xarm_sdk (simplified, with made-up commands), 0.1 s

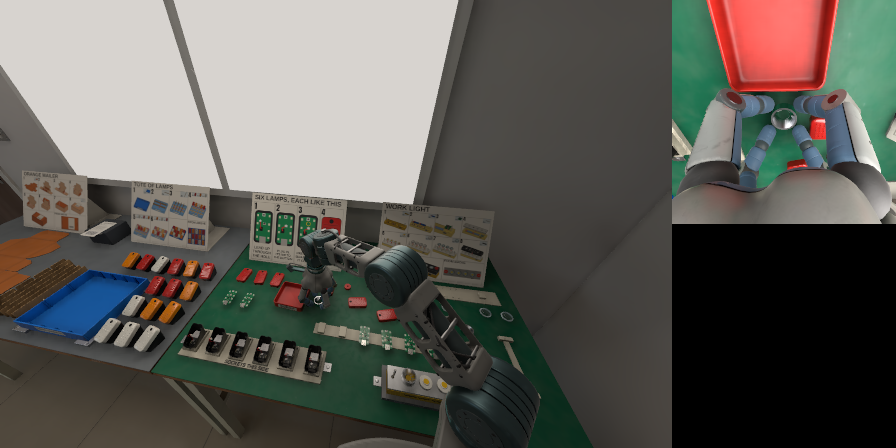R 528 318 22, 0 0 -100, 63 -78 0, 43, tips 0 -31 157, 31 0 158, 0 31 158, -30 0 157. Base. Camera 27 177 712, 81 13 -57, 15 -99 0
arm.set_servo_cartesian([528.3, 317.7, 21.5, 179.8, 0.1, 38.7])
arm.set_gripper_position(225)
arm.move_thumb(0.0, -30.8, 157.1)
arm.move_index(30.6, 0.0, 157.7)
arm.move_middle(0.0, 30.7, 157.7)
arm.move_ring(-30.3, 0.0, 157.5)
base.move(0.0, 0.0, 0.0)

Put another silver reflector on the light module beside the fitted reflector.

arm.set_servo_cartesian([528.3, 317.7, 18.4, 179.8, 0.0, 38.7])
arm.move_thumb(0.0, -30.9, 157.1)
arm.move_index(29.8, 0.0, 157.7)
arm.move_middle(0.0, 30.8, 157.7)
base.move(-0.1, 0.0, 0.0)
